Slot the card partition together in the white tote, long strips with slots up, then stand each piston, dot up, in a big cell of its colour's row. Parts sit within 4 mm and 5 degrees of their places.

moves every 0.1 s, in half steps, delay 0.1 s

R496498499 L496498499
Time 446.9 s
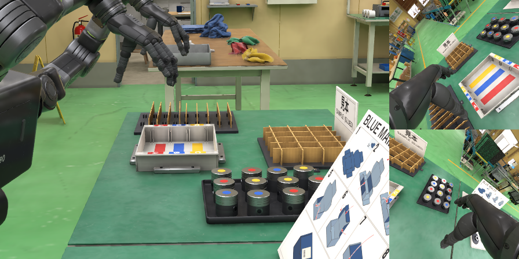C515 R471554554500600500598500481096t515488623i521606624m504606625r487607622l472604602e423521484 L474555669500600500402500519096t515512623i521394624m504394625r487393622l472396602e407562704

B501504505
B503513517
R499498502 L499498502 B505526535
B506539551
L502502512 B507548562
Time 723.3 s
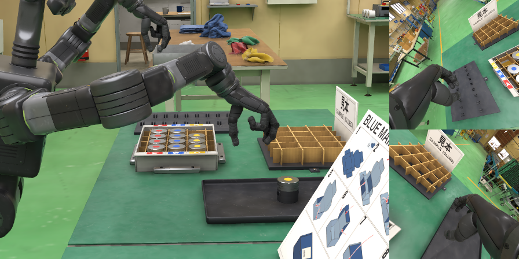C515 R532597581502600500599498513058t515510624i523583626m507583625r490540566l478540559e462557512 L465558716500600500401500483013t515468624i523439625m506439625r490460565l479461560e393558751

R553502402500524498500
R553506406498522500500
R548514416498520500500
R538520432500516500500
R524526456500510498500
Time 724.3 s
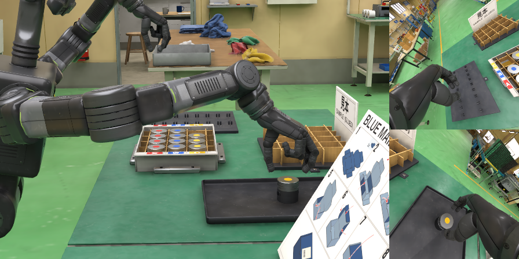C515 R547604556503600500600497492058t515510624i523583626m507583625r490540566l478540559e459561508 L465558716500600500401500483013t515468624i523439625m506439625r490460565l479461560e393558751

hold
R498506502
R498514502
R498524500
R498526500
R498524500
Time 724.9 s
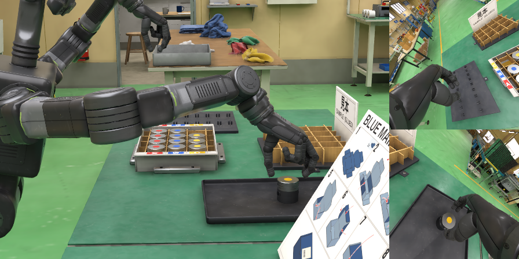C515 R547608557503600500600497492058t515510624i523583626m507583625r490540566l478540559e459563508 L465558716500600500401500483013t515468624i523439625m506439625r490460565l479461560e393558751

R498516500
R498506498
hold
R498498500
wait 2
Rt500506500i500495500m500494500
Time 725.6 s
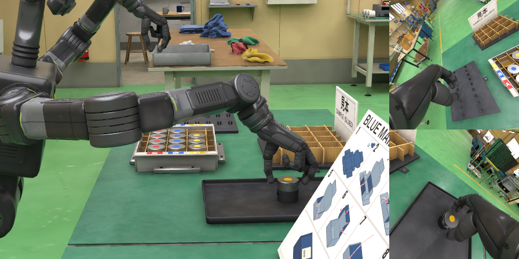C515 R547611557503600500600497492058t515510624i523583626m507583625r490540566l478540559e459564507 L465558716500600500401500483013t515468624i523439625m506439625r490460565l479461560e393558751

Rt500511500i500489500m500490500
Rt500504500i500498500m500498500
Ri500499500m500499500
Rt500498500i500497500m500497500
Rt500505499i500494499
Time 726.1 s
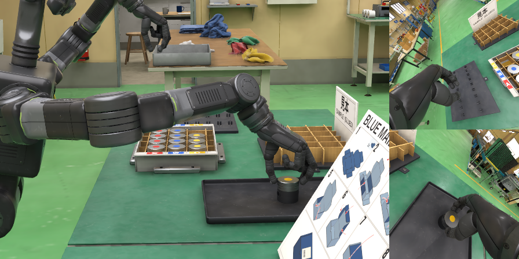C515 R547610557503600500600497492047t515515624i524577626m507577625r490540566l478540559e460564507 L465558716500600500401500483013t515468624i523439625m506439625r490460565l479461560e393558751

Rt501511499i500492499m499494499r500500497l501500498
Rt500501500i500499500m500499500r500500501l501500500
Rt500505500i500497500m500497499r500499500
Rt501510499i499494499m500495499r500500498l500500499
Rt501515498i499492499m500493498l500500497
hold
R498490500t501515497i499491498m500492498r500500497l501501498
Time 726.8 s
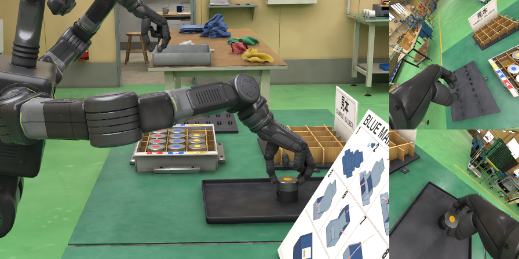C515 R547610557503600500600497492041t515518625i524573625m506573625r490540563l479540557e460564507 L465558716500600500401500483013t515468624i523439625m506439625r490460565l479461560e393558751

R498476500l501501498
R498456500r500500497l501501498
R498436500i499493499m500494499r500501497l500500498
R492428514500496500500
R478430540500490500500r500501497l500500498
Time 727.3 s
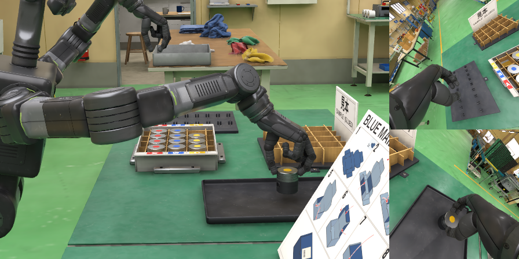C515 R547602557503600500600497492040t515518624i524573625m506573625r490541559l479541554e459560508 L465558716500600500401500483013t515468624i523439625m506439625r490460565l479461560e393558751

R466448570500484500500
R458468590500480500500t501513498r500501498l500501498e512474522
R455486598498478500500t501512498
R451494602500476500500t501511499i499493499r499501499
R451498600500476502500m500494498r499501499
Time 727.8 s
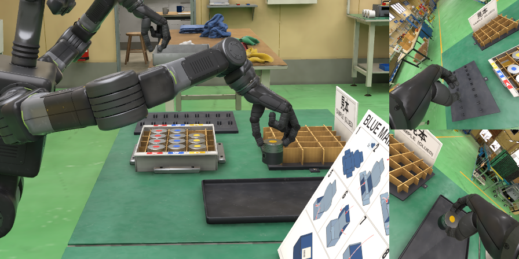C515 R538592576503600500600497508040t515518624i524573626m507573626r490542556l478541551e462555514 L465558716500600500401500483013t515468624i523439625m506439625r490460565l479461560e393558751

R453498600500476502500
R453498600500476500500t501511498i500495499m500495498
R453498600502476500500t501510498m500496499r500501500
R453498600502476500500e524484548
R453496600500476500500i499495499
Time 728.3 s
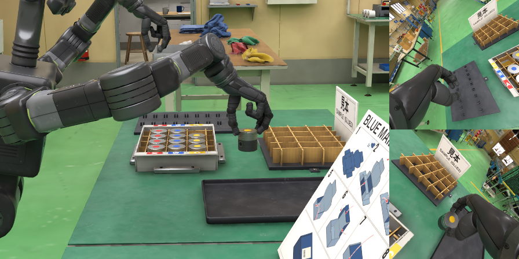C515 R527593599503600500596498526041t515517624i524573626m507573625r490543556l478541551e467553521 L465558716500600500401500483013t515468624i523439625m506439625r490460565l479461560e393558751

R451498600500476500500t501513498i499494499m500495498
R453496600502476500500t501515498i499493499m500494498
R453498598502478500500
R453498598500478500500t501515498
R453498598500476500500
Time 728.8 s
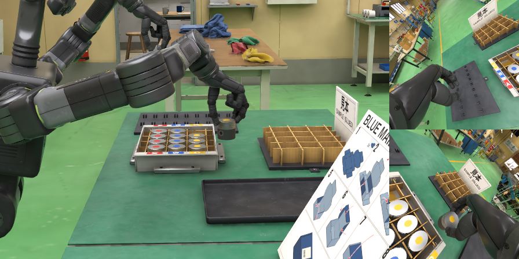C515 R515593624502600501589498545040t515517624i524573626m507573625r490543556l478541551e473550535 L465558716500600500401500483013t515468624i523439625m506439625r490460565l479461560e393558751

R453496600502476500500t501513498
R453498598502476500500t501512498e512490578
R453500598500476500500t501511499i499494499m500495499
R456502590500478500500
R460506580502482500500t501511499
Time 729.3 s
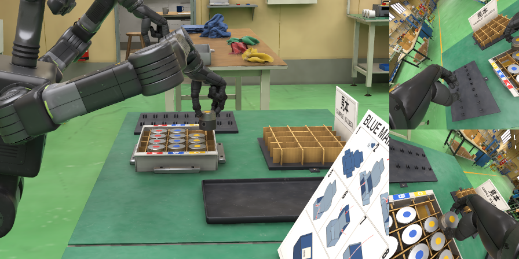C515 R503593650502600501578498563040t515517624i524573626m507573625r490543556l478541551e476548554 L465558716500600500401500483013t515468624i523439625m506439625r490460565l479461560e393558751

R470512558502486500500t501510499
R480516538502490500500i499495499m500496499
R488514520t501509499
hold
Rr500500501
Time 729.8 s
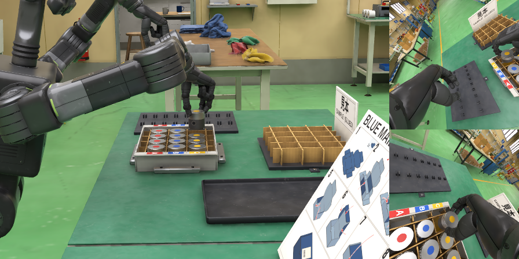C515 R496597664501600502570498571041t515517625i524573626m507573625r490543556l478541551e477550566 L465558716500600500401500483013t515468624i523439625m506439625r490460565l479461560e393558751

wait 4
R500498496
hold
hold
hold
R498506496
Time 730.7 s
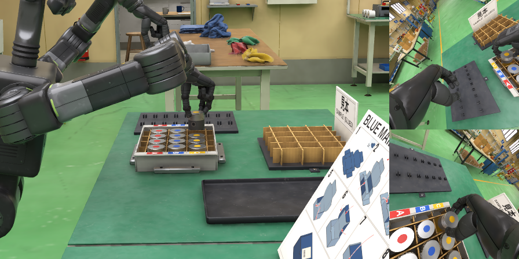C515 R497597664502600502571498571041t515517625i524573626m507573625r490543557l478541551e477550566 L465558716500600500401500483013t515468624i523439625m506439625r490460565l479461560e393558751

R500514496
R500518498
R500516498
R498520498
R496524498
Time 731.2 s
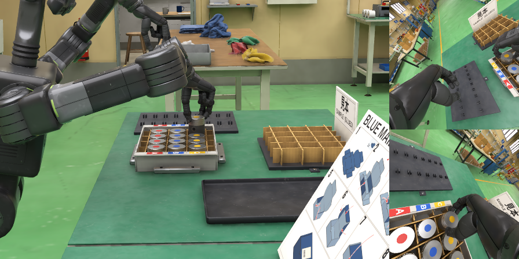C515 R497602664502600502571498571041t515517625i524573626m507573625r490543557l478541551e478553566 L465558716500600500401500483013t515468624i523439625m506439625r490460565l479461560e393558751

R496528498
R498528498
R498526498
R498520498
R498512498
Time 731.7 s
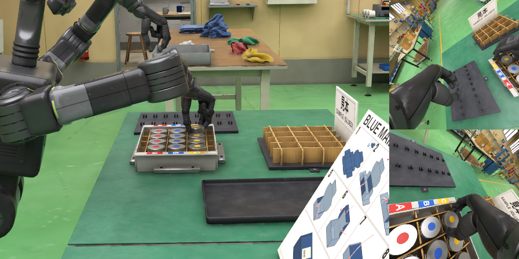C515 R497608664502600502571498571041t515517625i524573626m507573625r490543557l478541551e479556566 L465558716500600500401500483013t515468624i523439625m506439625r490460565l479461560e393558751

R498506498
R498502498
hold
hold
R498500498t500507499i500496499m500497499
R498498498t500502500i500499500m500499500
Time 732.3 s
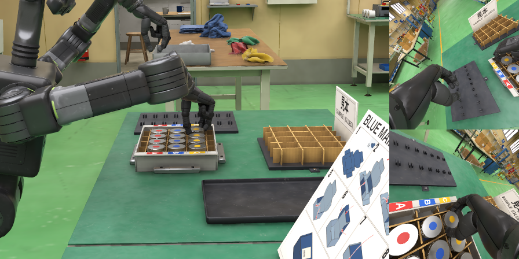C515 R497610664501600502571498571041t515517625i524573626m507573625r490543557l478541551e479557566 L465558716500600500401500483013t515468624i523439625m506439625r490460565l479461560e393558751

R500496498t500499500i500501500m500501500
R500490500t500499500i500501500m500501500
R500478500t500498500i500502500m500502500
R500464500t500498500i500503500m500503500
R500450500t500495500i500507500m500507500r500500502l500499501
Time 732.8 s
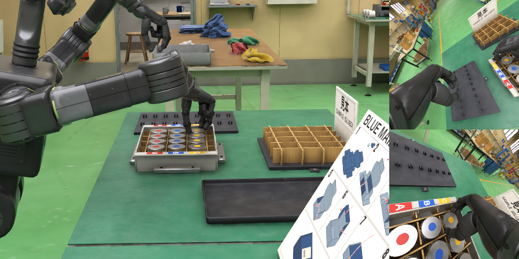C515 R497607664501600502571498571045t515515625i524575626m507575625r490543557l478541551e479555566 L465558716500600500401500483013t515468624i523439625m506439625r490460565l479461560e393558751

R498434498t500494500i500508500m500508500r500500503l500499503
R494414492t500496500r500498506l501497504
R488402484r500499503l501499505
R476400470r500499502
R462408454r500500502l500500503
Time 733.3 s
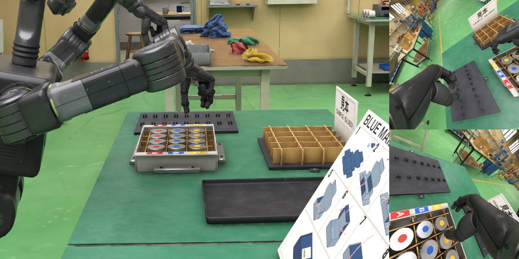C515 R496588663502600502571497571058t515510625i524583626m507583625r490542562l479539556e476545564 L465558716500600500401500483013t515468624i523439625m506439625r490460565l479461560e393558751

R448432434
R438454422r500500502l500500502e480468430
R432476414r500500502e480478426
R428488414e478484422
R428498414r500499501
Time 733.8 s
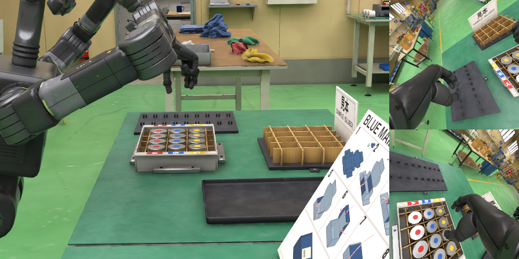C515 R484576648502600502571497571059t515510625i524583626m507583625r490542564l478539559e472539550 L465558716500600500401500483013t515468624i523439625m506439625r490460565l479461560e393558751

R428500414r500499501
R436500422
R446500434
R458498450
R470500464
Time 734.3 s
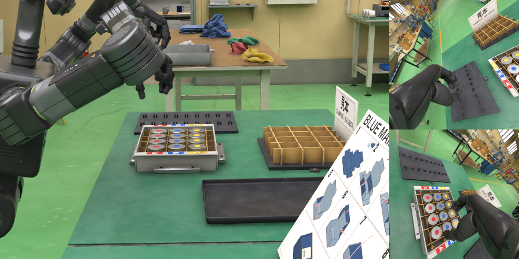C515 R466576627502600502571497571059t515509625i524583626m507583625r490540566l478539559e465538530 L465558716500600500401500483013t515468624i523439625m506439625r490460565l479461560e393558751

R484498480
hold
R498498496
hold
hold
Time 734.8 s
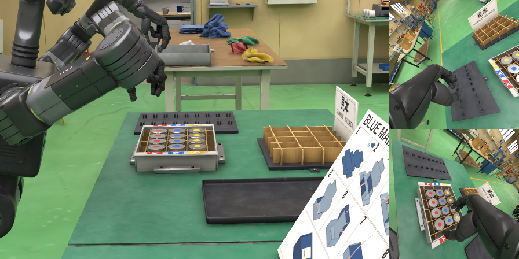C515 R464576624502600502571498571059t515509625i524583626m507583625r490540566l478539559e464539528 L465558716500600500401500483013t515468624i523439625m506439625r490460565l479461560e393558751

hold
hold
hold
hold
hold
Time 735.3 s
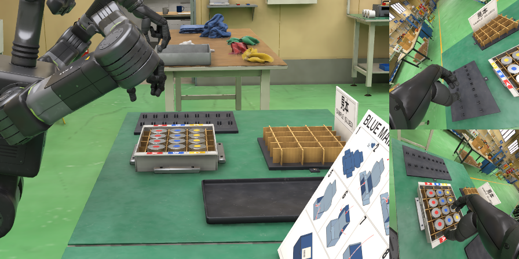C515 R464576624502600502571498571059t515509625i524583626m507583625r490540566l478539559e464539528 L465558716500600500401500483013t515468624i523439625m506439625r490460565l479461560e393558751

done
